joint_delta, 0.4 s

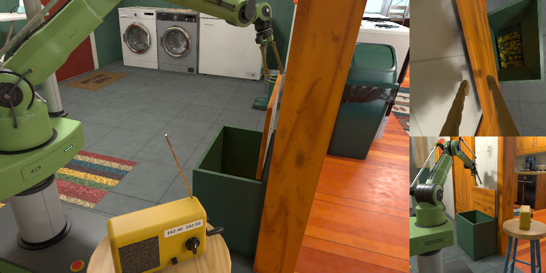R joints -46 50 104 -17 75 -41, 786 668 820, 37 0 -93, -93 1 -37, 44. Torso joints 26. Camera 863 -615 1141, -26 85 -46, 95 31 3

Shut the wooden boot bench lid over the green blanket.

R506515496501494490500
